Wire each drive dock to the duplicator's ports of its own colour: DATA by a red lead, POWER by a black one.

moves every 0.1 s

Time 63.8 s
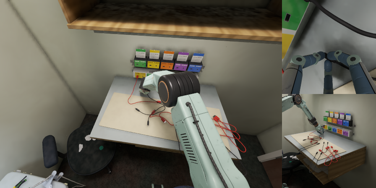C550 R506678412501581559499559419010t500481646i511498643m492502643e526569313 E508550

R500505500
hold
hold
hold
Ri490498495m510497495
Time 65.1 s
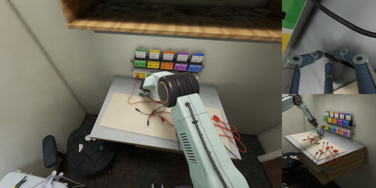C550 R506679412500581559499559419028t500476646i520508645m481510646e526570314 E508550

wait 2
Ri500501500
R500499500
hold
R500498500
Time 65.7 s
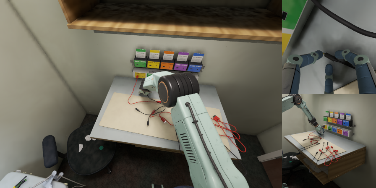C550 R506679412500581559499559419032t500476646i521512646m480512646e526570314 E508550

R500497500
R500494500
R500490500
R500491500
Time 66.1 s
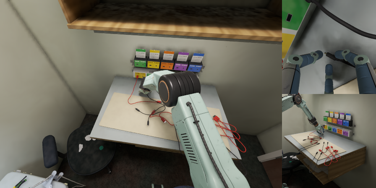C550 R506676412500581559499559419032t500476646i521512646m480512646e526568313 E508550

R500496500
hold
hold
R499489493
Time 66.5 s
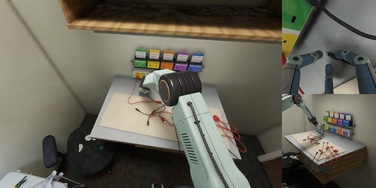C550 R506675412500581559499559419032t500476646i521512646m480512646e526567313 E508550

R498478486
R497472482
R497474482
R498478485
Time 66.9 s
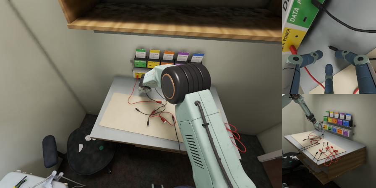C550 R505664405500581559499559419032t500476646i521512646m480512646e526556307 E508550

R499483488
R499491493
hold
R500500500
